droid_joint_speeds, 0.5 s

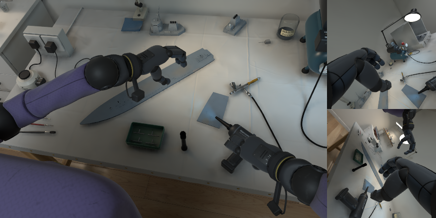R joints -17 103 -19 114 -156 -18 -153, 405 -383 240, 45 11 -89, 41 86 32, 53, tips 17 6 106, 26 75 107, 7 75 107. L joints 65 -5 -62 81 20 -55 43, 548 -178 361, 31 -37 -88, -74 49 -47, 44, tips 16 -10 105, 26 -70 106, 7 -70 106. Torso joints 414. Camera 93 -313 896, 52 21 -83, 22 -97 -11

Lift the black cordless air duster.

[0.24, -0.04, -0.21, 0.04, -0.05, 0.02, 0.00, 0.36, 0.000, 0.000, 0.000, 0.000, 0.000, 0.000, 0.000, 0.000, 0.000, -0.20, -0.12, 0.26, 0.08, -0.17, -0.12, -0.27, 0.46, 0.000, 0.000, 0.000, 0.000, 0.000, 0.000, 0.000, 0.000, 0.000, -0.087]
